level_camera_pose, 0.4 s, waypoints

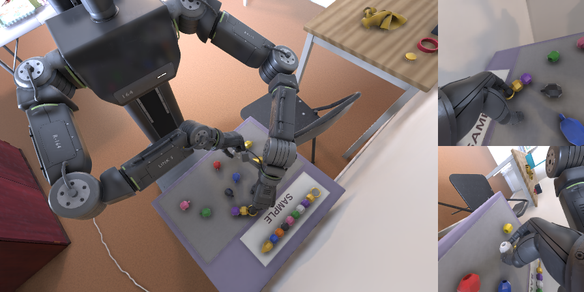R -5 672 315, 21 94 -27, 79 0 61, 11, tips 13 22 104, 13 55 105, 5 37 62, -8 34 55, -18 33 49. L 40 693 157, -23 97 8, 13 -5 99, 26, tips 13 -12 105, 12 -66 106, 5 -37 62, -9 -34 55, -18 -33 50. Base. Camera 711, -8 89 45, 100 9 0
R499668329521594473579500561011t500500500i500500500m500500500r500500500l500500500 L510673289477597508513495599026t500500500i500500500m500500500r500500500l500500500 B500500500

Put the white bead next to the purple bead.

R493664306530594484545501589000t501514497i502487496m500500496r500500497l501500497 L510673289477597508513495599027r500499500
